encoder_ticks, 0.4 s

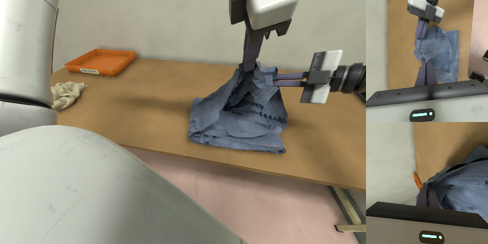R joints 68 17 -41 67 98 -67 70, 622 47 960, 17 90 -39, -50 -27 -83, 4. L joints 132 31 -96 102 102 -84 13, 490 91 1052, 49 -6 -87, -75 -53 -39, 3. Torso joints 216. Base. Head 35 48. Camera 135 46 1183, 55 38 -74, 57 -82 0
2823,2238,1578,2811,3163,1282,2842,4,3553,2401,951,3212,3209,1087,2191,3,216,0,0,2048,2446,2594

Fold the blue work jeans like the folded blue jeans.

2777,2317,1596,2929,3153,1295,2903,2,3552,2371,967,3217,3217,1099,2197,0,216,15,1,2090,2446,2593
